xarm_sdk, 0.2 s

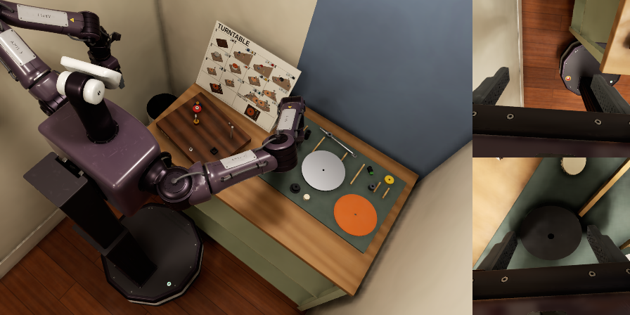R 586 -316 30, -1 0 -100, 66 -75 0, 94. L 328 367 191, 0 0 -100, 0 -100 0, 110. Base. Camera -157 -527 1293, 41 24 -88, 60 -80 6
right.set_servo_cartesian([586.4, -316.3, 29.9, -180.0, 0.4, 41.5])
right.set_gripper_position(723)
left.set_servo_cartesian([327.9, 366.6, 191.2, 179.9, 0.1, 0.0])
left.set_gripper_position(850)
base.move(0.0, 0.0, 0.0)

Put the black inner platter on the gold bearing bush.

right.set_servo_cartesian([586.7, -316.6, 23.8, -180.1, 0.3, 41.5])
left.set_servo_cartesian([327.6, 366.7, 191.2, 179.9, 0.1, 0.0])
base.move(0.0, -0.1, 0.0)
